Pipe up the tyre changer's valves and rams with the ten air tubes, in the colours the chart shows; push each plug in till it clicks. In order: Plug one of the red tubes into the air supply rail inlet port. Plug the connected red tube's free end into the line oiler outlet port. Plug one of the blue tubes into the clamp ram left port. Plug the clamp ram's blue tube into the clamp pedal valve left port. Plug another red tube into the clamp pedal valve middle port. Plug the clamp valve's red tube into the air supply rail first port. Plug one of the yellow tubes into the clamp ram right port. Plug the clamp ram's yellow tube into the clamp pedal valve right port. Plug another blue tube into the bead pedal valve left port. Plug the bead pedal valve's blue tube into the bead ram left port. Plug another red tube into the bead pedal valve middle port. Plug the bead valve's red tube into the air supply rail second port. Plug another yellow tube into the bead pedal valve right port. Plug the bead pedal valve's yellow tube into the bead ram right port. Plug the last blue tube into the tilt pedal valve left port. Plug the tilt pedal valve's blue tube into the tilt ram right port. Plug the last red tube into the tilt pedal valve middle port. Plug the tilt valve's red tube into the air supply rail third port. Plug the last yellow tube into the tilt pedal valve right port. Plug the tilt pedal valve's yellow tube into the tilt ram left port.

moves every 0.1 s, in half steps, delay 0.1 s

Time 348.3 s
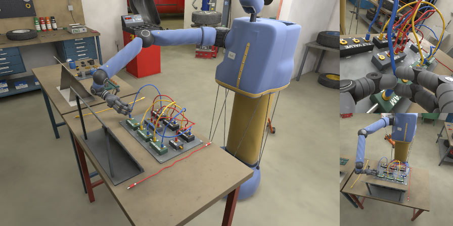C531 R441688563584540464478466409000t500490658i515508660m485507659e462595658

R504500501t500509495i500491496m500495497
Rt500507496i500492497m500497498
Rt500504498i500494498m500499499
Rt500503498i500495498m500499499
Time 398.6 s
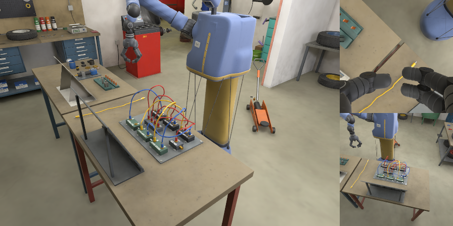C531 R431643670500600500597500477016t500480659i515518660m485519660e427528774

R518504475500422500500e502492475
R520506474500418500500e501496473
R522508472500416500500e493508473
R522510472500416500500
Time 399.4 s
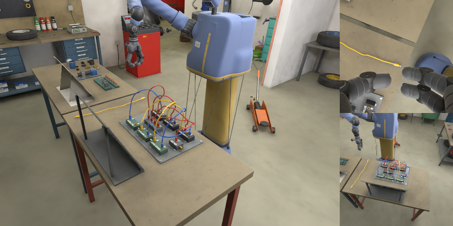C531 R439647659500600500559500581016t500480659i515518660m485519660e428525761

R520526474500416500500e500500467
R520532474500416500500e498506466
R520538474498418500500e497510464
R519550477500422500500e493516463
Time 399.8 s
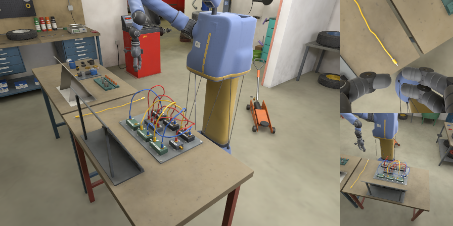C531 R443654653500600501493499600016t500480659i515518660m485519660e429523752

R516560480500428500500e492522459
R512568483498442500500
R508572490498456500500e471556474
R505568495498472500500e461574485
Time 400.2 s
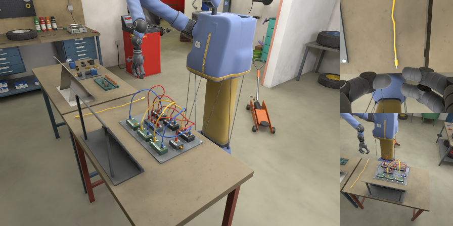C531 R446667648500600500443500582016t500480659i515518660m485519660e428527743

R502558500500484500500e468562489
R502532500
R506506499499498502500
hold
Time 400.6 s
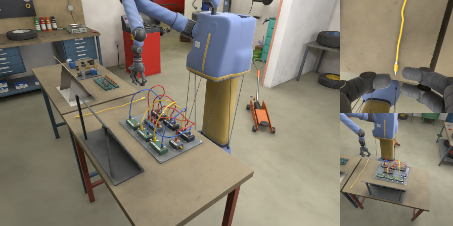C531 R446679648500600500432500573016t500480659i515518660m485519660e423538739

hold
hold
hold
R500498500
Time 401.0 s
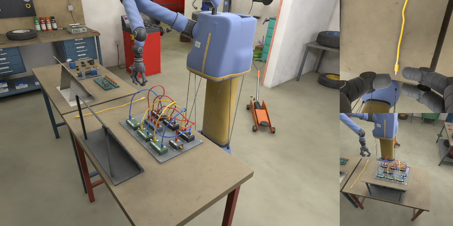C531 R447679648500600500432500573016t500480659i515518660m485519660e423538739

R499498502
R499498502
hold
hold
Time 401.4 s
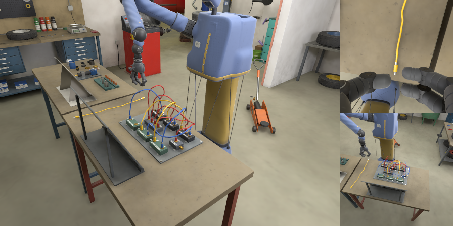C531 R446679648500600500432500573016t500480659i515518660m485519660e423538740

R500532498500502500500
R495566497500504500500
R491586496500504500500
R491590498500504500500e480562476
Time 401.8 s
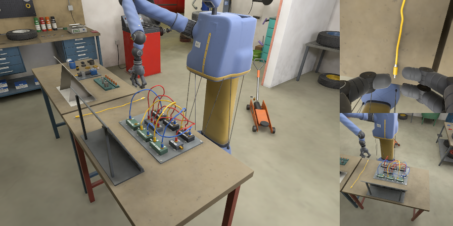C531 R445686648500600500433500574016t500480659i515518660m485519660e421543738

R496580499500504500500e479566483
R498562499e473580499
R500548500498502500500e477570506
R500538500e486548501
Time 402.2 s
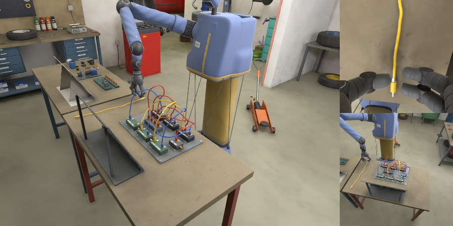C531 R443704647500600501435500576016t500480659i515518660m485519660e416557734

R502528500e493528496
R504520499
R504510499
hold
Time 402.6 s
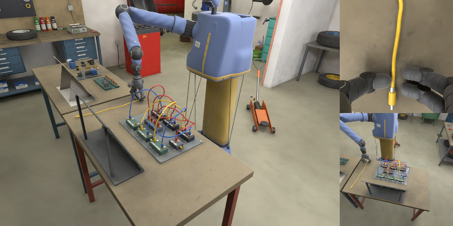C531 R443711647500600500435500576015t500480658i515518660m485518660e414564733

hold
Rt500504501i500496501m500496501
hold
R502504500t500504500i500496500
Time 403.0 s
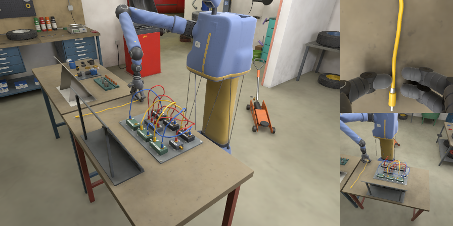C531 R443711647500600500435500576012t500482658i515517660m485517660e414564733

Rt500504500i500495500m500495500
Ri500495500
Rt500503500m500496500
Rt500503501i500496501m500496501
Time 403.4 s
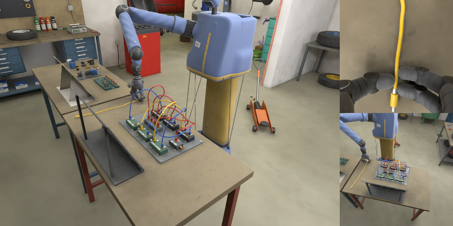C531 R443711647500600500435500576004t500486658i515512659m485513659e414564733

Ri500496501m500501501
Rt500504500i500495500
Rt500499500i500494500
hold
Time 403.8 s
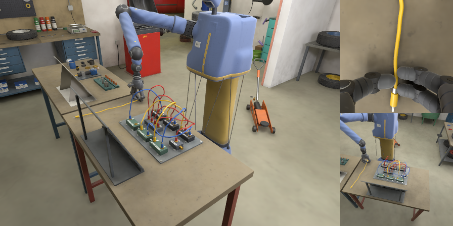C531 R443711647500600500435500576001t500487659i515510661m485512660e414564733

Rt500503498i500497498m500497499
Rt500512494i500492495m500491496
Rt500519488i500487491m500486492
Rt500520487i500485490m500485491
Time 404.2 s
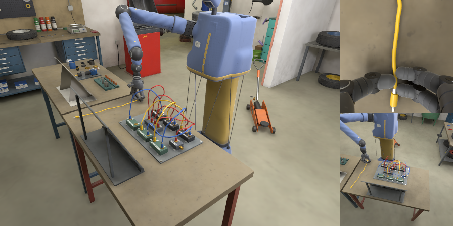C531 R443711647500600500435500576000t500487658i515508660m485511659e414564733

R504500501i500485491m500486492
R504500501
Ri500484491
hold
R504498501
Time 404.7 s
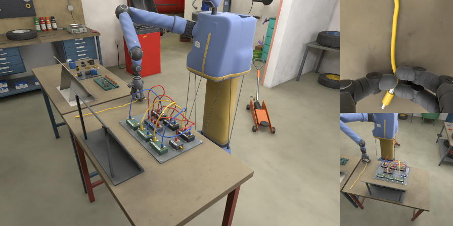C531 R443711647500600500435500576000t500490657i515508659m485507657e414564733

R504490501t500518488
R504480501
R504464501m500487493
R504448501t500518487
R502450500i500483490
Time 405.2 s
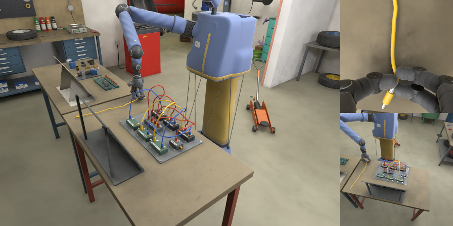C531 R443708648500600500435501576000t500490658i515508659m485508658e414562735

hold
R502494500
hold
hold
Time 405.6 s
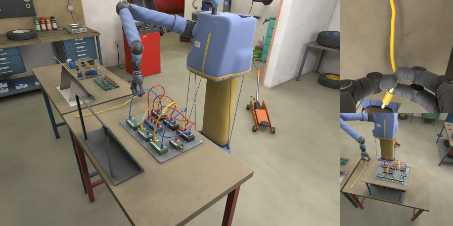C531 R443702648500600500435500576000t500490658i515508660m485508658e415558736

hold
hold
R507464496500498502500
R512426491500496502500e514454507
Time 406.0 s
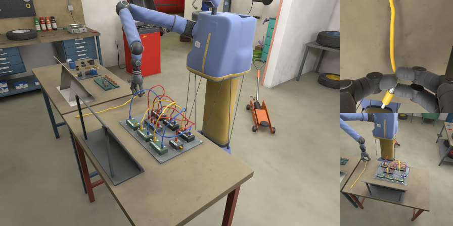C531 R443701648500600500435500576000t500490658i515508660m485507658e415558736

R521396484500492500500e522434507
R532384478500488500500e528430503
R545380466500482500500e533428490
R557392455499476502500e537434474
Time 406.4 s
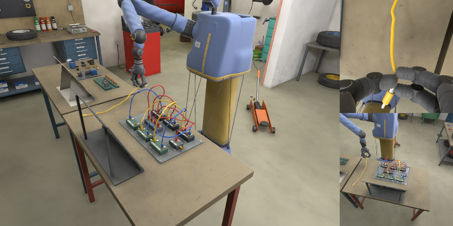C531 R448679644499600499430500571000t500490658i515508660m485507658e420545738

R563414431490472509500e534446463
R565440412479472516500e529466458
R553474398463480526500e516490457
R541502391451488533500e511506452
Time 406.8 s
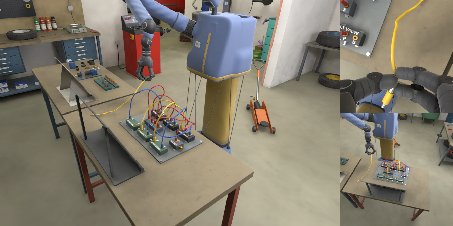C531 R459663630494599491418500558000t500490658i515508660m485507658e428532730

R530522396445494534500e510512442
R521530404446496532500e506530435
R519534411446498532500e500554426
R517542413448500532500e497580412
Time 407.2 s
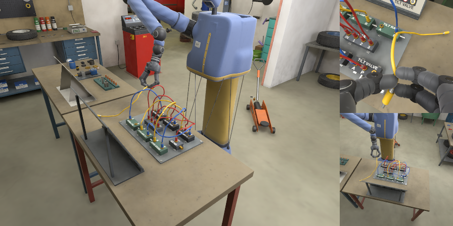C531 R465667604471583452415500552000t500490658i515508660m485507658e431533716

R515546420450500529500e497590412
R513552437457500525500
R509560461467500518500
R506560482480500511500
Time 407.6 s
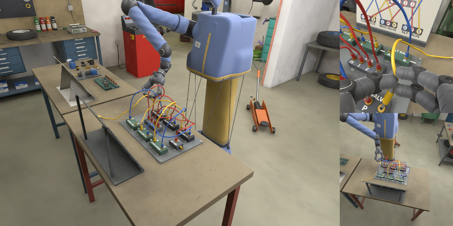C531 R468677588457557430414500552000t500490658i515508660m485507658e433549697

R501550498489500507500t500517488i500484491m500488493
R503530503495500503500t500515490i500486493m500490495
R504510501t500513492i500488494m500491496
Rt500511493i500490495m500493497
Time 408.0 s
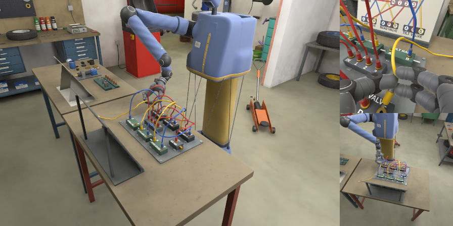C531 R467686587455550426415500552000t500490658i515508660m485507658e431562692

Rt500509494i500491495m500495497
Rt500507496i500493497m500497499
Rt500505497i500495498m500498499
R505500503t500503498i500496498m500499500
